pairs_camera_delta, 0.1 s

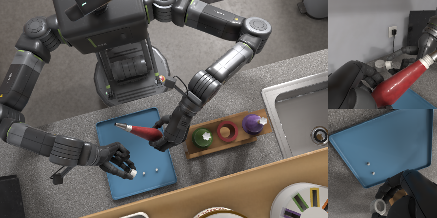R -106 197 795, 79 58 22, -4 -31 95, 22, tips 15 27 124, 24 64 125, 6 64 126, -10 43 56, -22 42 51. L -30 80 800, -63 27 73, 7 -91 40, 30, tips 14 -26 124, 21 -73 125, 4 -70 125, -12 -60 124, -27 -60 109. Base. Camera 1913, -1 -17 -99

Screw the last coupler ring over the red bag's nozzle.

R: position x=-17 y=-16 z=-22 rotation rx=-22.1 ry=-4.2 rz=-15.3 grip=-15 thumb thumb_x=+1 thumb_y=+12 thumb_z=-3 index index_x=-1 index_y=-6 index_z=-2 middle middle_x=+0 middle_y=-7 middle_z=-2 ring ring_x=+0 ring_y=+0 ring_z=+0 little little_x=+0 little_y=+0 little_z=+0 | L: position x=+0 y=+0 z=+0 rotation rx=+0.1 ry=-0.1 rz=+0.0 grip=-15 thumb thumb_x=+4 thumb_y=-38 thumb_z=-16 index index_x=-1 index_y=+19 index_z=-5 middle middle_x=+1 middle_y=+13 middle_z=-5 ring ring_x=+0 ring_y=+5 ring_z=-2 little little_x=+0 little_y=+0 little_z=+0 | base forward=+0 left=+0 turn_left=+0.0
